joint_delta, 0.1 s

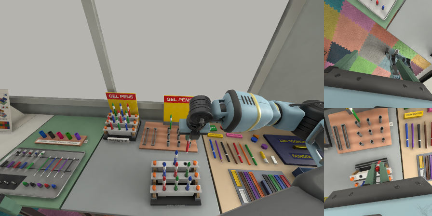R joints 94 53 -88 120 -113 87 -95, 444 -245 213, 27 -9 -96, -29 -96 0, 11. L joints 108 83 -98 128 -91 88 -135, 327 382 237, 1 0 -100, 0 -100 0, 110. Torso joints 502. Base. Head -16 36. Camera 119 -24 648, 78 -22 -59, -27 -96 0

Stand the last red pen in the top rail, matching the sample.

R502494497569499525562497 L499499499499499499500500 E500500
